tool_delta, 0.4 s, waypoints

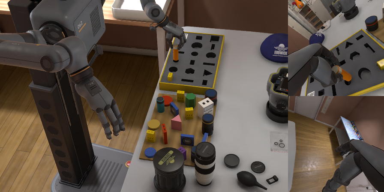R -176 917 884, -1 100 0, 64 1 -77, 96, tips 17 -13 122, 29 106 123, 6 107 125, -18 107 121. L 61 1360 1785, -1 100 0, -99 -1 12, 19, tips 17 -28 123, 25 -62 125, 6 -63 124, -14 -43 57. Base. Camera 1517, -5 69 72, 100 7 0

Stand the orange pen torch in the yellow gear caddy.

R500500500 L481505512500500497485t503484495i499509497m500506497r500499500 B500500500
